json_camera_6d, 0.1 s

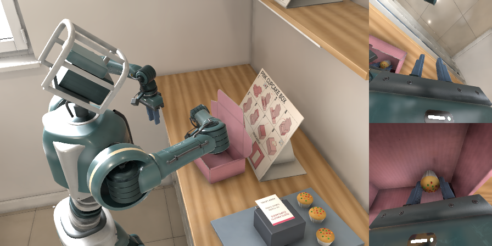R 136 101 1563, 37 65 66, -54 -43 73, 42. L -126 -15 1544, 11 81 57, -65 -38 66, 30. Base. Camera 984, -7 -83 -55
{"right": {"position": [0.136, 0.101, 1.563], "rotation": [-0.758, 0.625, -0.187, -0.535, -0.431, 0.726], "gripper": 0.042}, "left": {"position": [-0.126, -0.015, 1.544], "rotation": [-0.753, 0.441, -0.488, -0.650, -0.379, 0.659], "gripper": 0.030}, "base": [0.000, 0.000, 0.000]}

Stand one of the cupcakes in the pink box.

{"right": {"position": [0.136, 0.107, 1.566], "rotation": [-0.757, 0.625, -0.188, -0.536, -0.432, 0.725], "gripper": 0.041}, "left": {"position": [-0.126, -0.015, 1.544], "rotation": [-0.753, 0.441, -0.488, -0.650, -0.379, 0.659], "gripper": 0.030}, "base": [0.000, 0.000, 0.000]}
